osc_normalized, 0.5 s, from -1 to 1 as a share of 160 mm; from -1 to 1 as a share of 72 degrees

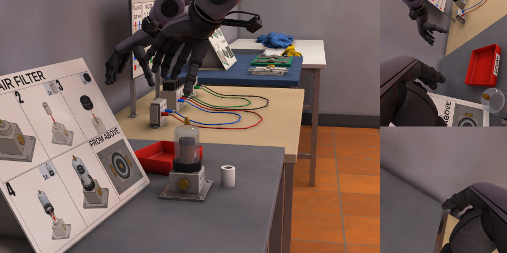R 622 43 174, 0 0 -100, 100 0 0, 96, tips 15 -12 123, 26 105 124, 5 106 125, -16 106 122, -40 102 103. L 365 383 237, 31 10 -95, -61 79 -12, 96, tips 15 12 123, 26 -105 124, 5 -106 125, -16 -106 122, -40 -102 103. Base. Camera -27 1451 410, 32 -92 -23, -95 -33 0

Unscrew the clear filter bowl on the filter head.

[0.000, 0.000, 0.000, 0.000, 0.000, 0.000, -1.00, 0.000, 0.000, 0.000, 0.000, 0.000, 0.000, 0.000, 0.000, 0.000, 0.000, 0.000, 0.000, 0.000, 0.000, 0.000, 0.000, 0.000, 0.000, 0.000, 0.000, 0.000, -1.00, 0.000, 0.000, 0.000, 0.000, 0.000, 0.000, 0.000, 0.000, 0.000, 0.000, 0.000, 0.000, 0.000, 0.000, 0.000, 0.024, -0.080, -0.015]
